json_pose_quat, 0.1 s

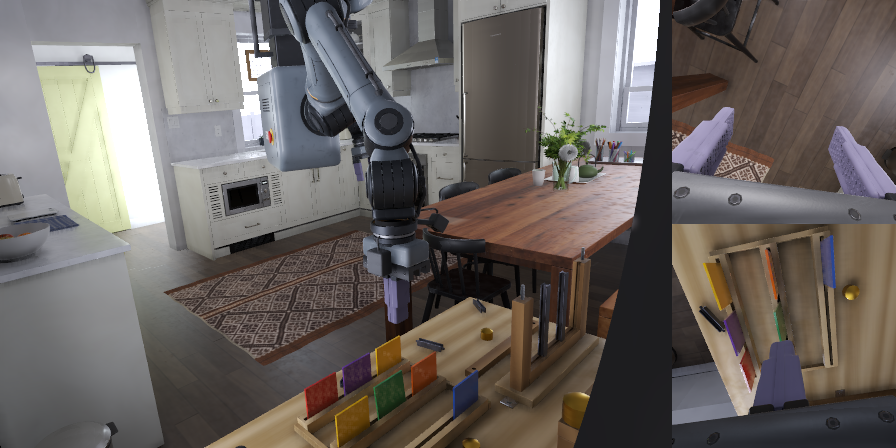R -24 -734 191, 0 -1 -100, 40 -92 1, 0. L 347 388 219, 10 -9 -99, -79 -61 -2, 94. Base. Camera -281 -1336 520, 26 93 -26, 95 -29 -8
{"right": {"position": [-0.024, -0.734, 0.191], "rotation": [0.003, 0.979, 0.206, -0.001], "gripper": 0.000}, "left": {"position": [0.347, 0.388, 0.219], "rotation": [0.021, 0.896, -0.440, 0.065], "gripper": 0.094}, "base": [0.000, 0.000, 0.000]}

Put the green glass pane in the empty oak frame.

{"right": {"position": [-0.024, -0.734, 0.190], "rotation": [0.002, 0.979, 0.206, -0.001], "gripper": 0.035}}
